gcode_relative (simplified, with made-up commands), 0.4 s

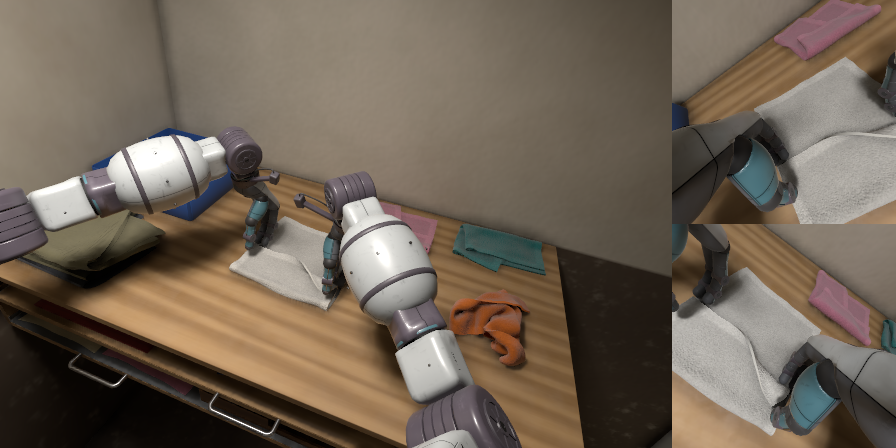R 757 -46 35, -42 0 -91, 91 0 -42, 41, tips 21 27 153, 30 88 154, 6 88 154. L 808 182 39, -42 -1 -91, -91 5 42, 41, tips 22 -27 153, 30 -88 154, 6 -89 154. Base. Camera 118 -246 683, 77 25 -58, 36 -93 9

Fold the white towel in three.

T1 G91 G1 X2.4 Y-0.1 Z0.9 A-0.1 B-0.2 C0.0 S40.1
T2 G91 G1 X2.0 Y-0.3 Z0.9 A-0.1 B-0.5 C0.0 S39.9
T2 M100 (middle) -0.3 1.1 0.1
